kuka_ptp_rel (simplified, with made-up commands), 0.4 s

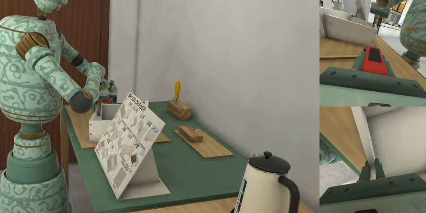R joints 53 29 -70 127 107 -138 -124, 327 -96 96, 4 -1 -100, 99 -14 4, 14. L joints 40 56 -72 80 -45 82 -147, 367 194 63, -14 -98 -12, -99 14 1, 42. Torso joints 342. Base. Camera 373 -1790 644, 15 95 -28, 99 -13 7

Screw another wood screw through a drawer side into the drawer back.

R: PTP_REL {A1 0.04, A2 -1.08, A3 -0.29, A4 -1.09, A5 -0.42, A6 0.02, A7 -0.04}
R: GRIP(1.4)
L: PTP_REL {A1 0.03, A2 -0.37, A3 0.04, A4 0.05, A5 0.02, A6 -0.41, A7 0.37}
L: GRIP(31.5)
SET_base({forward 0.1, left -0.1, turn_left -0.05})
